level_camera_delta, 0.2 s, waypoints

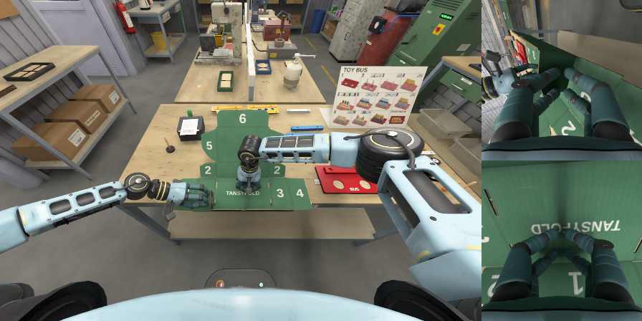R 31 576 322, 0 100 0, -100 0 4, 8, tips 19 -13 131, 19 12 131, -19 12 131, -19 -12 131. L -126 546 254, 83 56 9, -56 83 -3, 5, tips 19 11 131, 19 -10 131, -19 -10 131, -19 11 131. Base. Head 0 52. Camera 1444, 0 78 62, 100 0 0

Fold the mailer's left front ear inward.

R501510498500498500503t501499501i500502501m500503501r500497502 L530504515498500500499t500499500i500500501m500499500r500500500 B500500500 E500500
